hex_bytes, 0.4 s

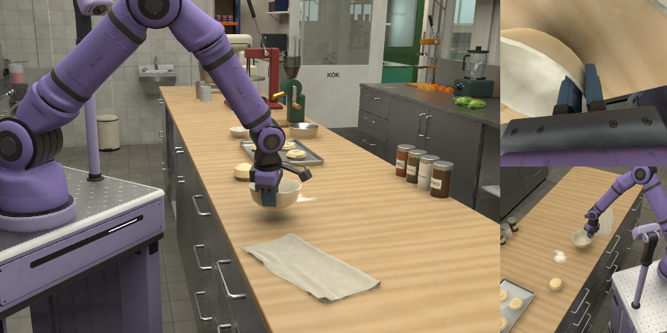R 57 458 1285, 7 97 22, -26 23 -94, 9. Camera 1431, 0 27 96, 100 -1 0

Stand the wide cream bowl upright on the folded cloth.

9249F25508008007FFFFF
